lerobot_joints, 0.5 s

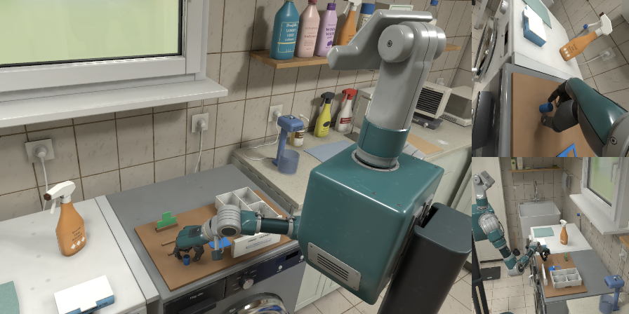R joints 17 18 -46 96 8 -55 7, 508 19 38, 20 -12 -97, 76 64 8, 19, tips 14 23 125, 15 71 126, 6 44 74, -10 40 66, -22 39 60. Torso joints 875. Camera -130 594 896, 56 -67 -49, -73 -68 9
{"j1.pos": 16.7, "j2.pos": 18.3, "j3.pos": -46.0, "j4.pos": 96.1, "j5.pos": 7.8, "j6.pos": -54.5, "j7.pos": 6.5, "grip.pos": 20, "thumb_x.pos": 14.4, "thumb_y.pos": 22.9, "thumb_z.pos": 124.7, "index_x.pos": 15.0, "index_y.pos": 70.5, "index_z.pos": 125.9, "middle_x.pos": 6.3, "middle_y.pos": 43.6, "middle_z.pos": 74.0, "ring_x.pos": -9.9, "ring_y.pos": 40.0, "ring_z.pos": 66.0, "little_x.pos": -21.6, "little_y.pos": 39.2, "little_z.pos": 59.5, "t1.pos": 875.3}

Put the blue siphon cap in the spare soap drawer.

{"j1.pos": 17.2, "j2.pos": 18.7, "j3.pos": -45.9, "j4.pos": 96.2, "j5.pos": 9.5, "j6.pos": -54.2, "j7.pos": 5.9, "grip.pos": 4, "thumb_x.pos": 15.0, "thumb_y.pos": 32.8, "thumb_z.pos": 124.6, "index_x.pos": 15.7, "index_y.pos": 58.9, "index_z.pos": 125.9, "middle_x.pos": 6.2, "middle_y.pos": 43.4, "middle_z.pos": 73.3, "ring_x.pos": -10.0, "ring_y.pos": 40.1, "ring_z.pos": 65.2, "little_x.pos": -21.0, "little_y.pos": 39.2, "little_z.pos": 59.1, "t1.pos": 875.3}
